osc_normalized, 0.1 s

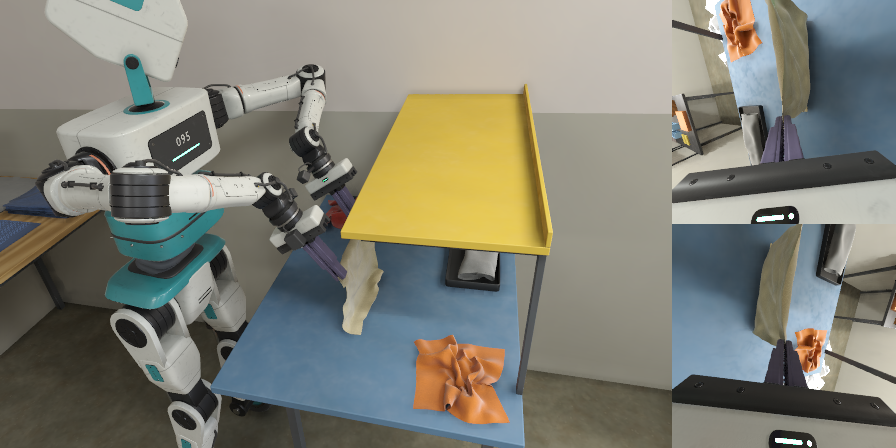R 516 -25 178, 53 14 -84, 83 9 54, 3. L 493 192 179, 55 -3 -84, -83 -9 -54, 3. Base. Camera 887 -815 841, -36 77 -52, 92 37 -9

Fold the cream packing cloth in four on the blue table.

[-0.077, -0.009, -0.072, -0.007, 0.063, 0.005, 0.91, -0.073, -0.009, -0.072, -0.001, 0.064, -0.001, 0.91, 0.000, 0.000, 0.000]
